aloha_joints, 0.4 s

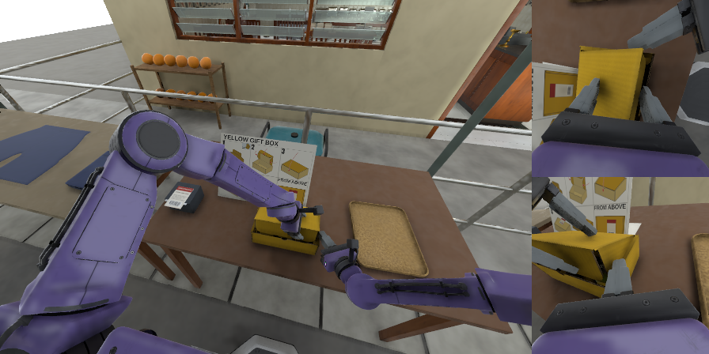R joints 90 44 40 119 -53 65 111, 500 -105 96, 84 43 -33, 46 -89 0, 0. L joints 120 4 37 101 91 20 -8, 510 -22 121, 30 -34 -89, -95 1 -32, 71. Torso joints 788. Base. Camera 126 17 727, 69 16 -70, 22 -98 0
[2.092, 0.078, 0.644, 1.763, 1.584, 0.348, -0.139, 0.75, 1.564, 0.760, 0.696, 2.079, -0.928, 1.136, 1.935, 0.00, 0.788, 0.000, 0.000, 0.000]

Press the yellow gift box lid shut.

[1.991, 0.170, 0.740, 1.704, 1.769, 0.495, -0.462, 0.74, 1.562, 0.752, 0.696, 2.068, -0.914, 1.130, 1.934, 0.00, 0.787, 0.000, 0.000, 0.000]
